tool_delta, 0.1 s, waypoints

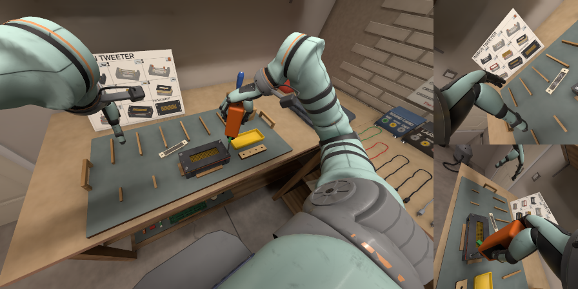R 72 277 329, -1 100 -1, -97 -1 24, 36, tips 13 14 104, 18 63 105, 3 63 105. L -221 257 257, 0 100 0, 51 0 -86, 81, tips 13 10 103, 18 -89 104, 3 -90 105. Base. Camera 515, 5 77 64, 100 -7 0

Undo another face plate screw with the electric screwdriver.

R500500501499500500486t503529491i499481495m500490497 L500500500500500500500 B500500500
